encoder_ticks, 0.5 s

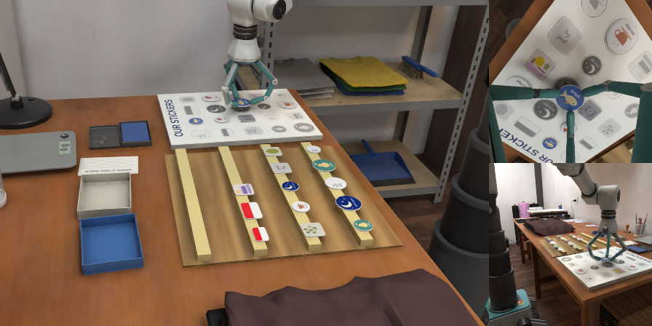R joints 46 76 -77 108 69 -65 -68, 433 -469 14, 0 0 -100, -23 97 0, 44, tips 0 -27 166, 25 15 167, -24 14 167. Torso joints 412. Base. Camera 820 834 636, -26 -83 -50, -96 27 6
2572,2910,1175,3272,2837,1308,1275,44,0,-27,166,25,15,167,-24,14,167,412,0,0,2048

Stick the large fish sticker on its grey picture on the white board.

2555,2902,1168,3243,2828,1334,1258,29,0,-18,162,12,8,161,-12,7,161,412,0,0,2048
